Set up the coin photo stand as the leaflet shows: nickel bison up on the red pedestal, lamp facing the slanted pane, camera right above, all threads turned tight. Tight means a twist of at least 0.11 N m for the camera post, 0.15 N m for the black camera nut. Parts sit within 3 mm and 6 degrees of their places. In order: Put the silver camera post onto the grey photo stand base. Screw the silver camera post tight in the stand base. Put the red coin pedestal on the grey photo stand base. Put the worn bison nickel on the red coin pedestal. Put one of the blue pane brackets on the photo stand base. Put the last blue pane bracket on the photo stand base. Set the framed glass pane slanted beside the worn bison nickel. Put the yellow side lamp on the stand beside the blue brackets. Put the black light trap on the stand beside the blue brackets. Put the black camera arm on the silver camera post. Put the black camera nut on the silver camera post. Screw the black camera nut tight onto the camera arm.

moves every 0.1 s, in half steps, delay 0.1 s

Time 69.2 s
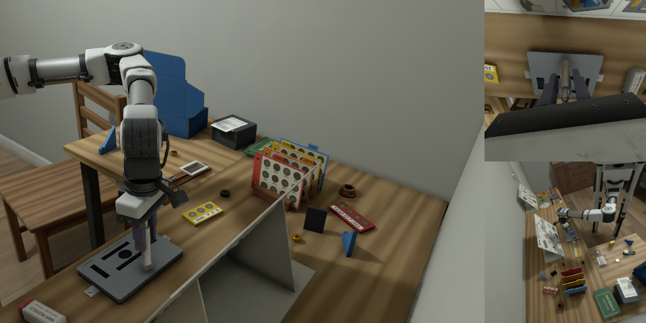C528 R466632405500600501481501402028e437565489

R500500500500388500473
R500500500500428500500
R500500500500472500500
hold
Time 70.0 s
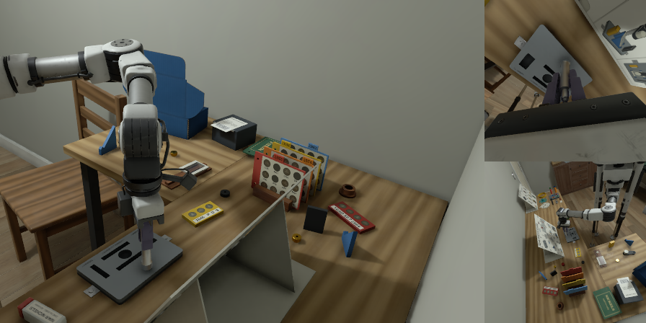C528 R466632405500600501544501410018e436563489

R500500500500594500500
R500500500500618500500
R500500500500622500500
R500500500500622500500
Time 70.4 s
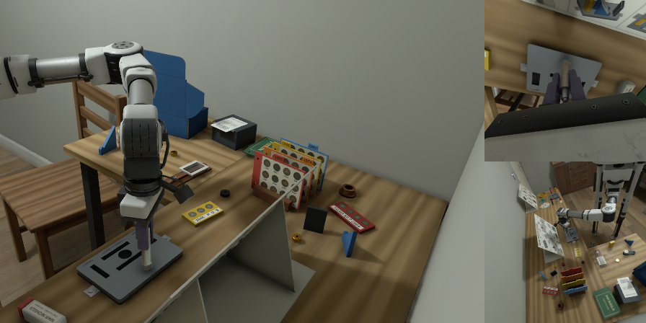C528 R466632405500600501479501402018e436565489

R500500500500622500500
R500500500500622500500
R500500500500622500500
R500500500500620500500
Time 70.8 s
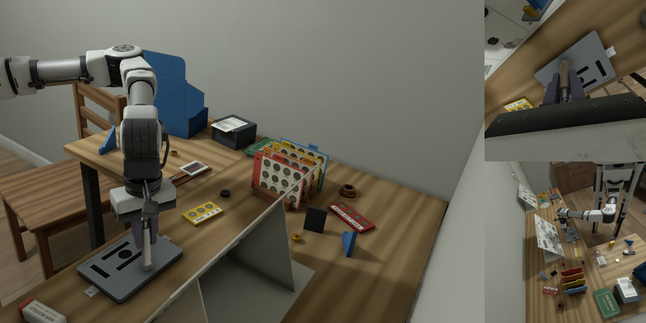C528 R466632405500600501411500454018e437567489

R500500500500620500500e501516503
R500500500500622500500
R500500500500622500500
R500500500500622500500
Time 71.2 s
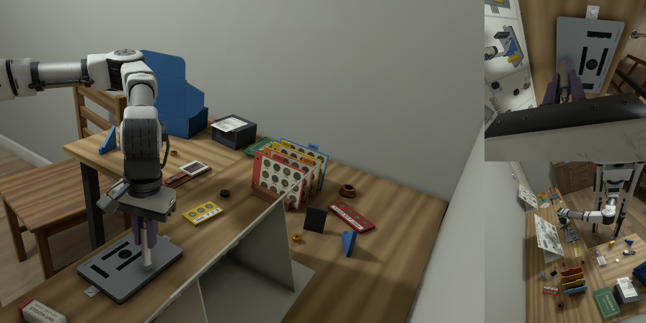C528 R466632405500600501408499539018e437569490

R500500500500622500500
R500500500500622500500
R500500500500622500500
R500500500500622500500
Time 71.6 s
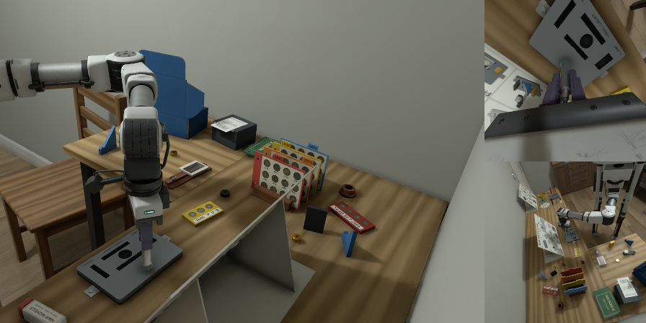C528 R466632405500600501482499598018e437571490

R500500500500622500500
R500500500500622500500
R500500500500614500500
R500500500500574500500
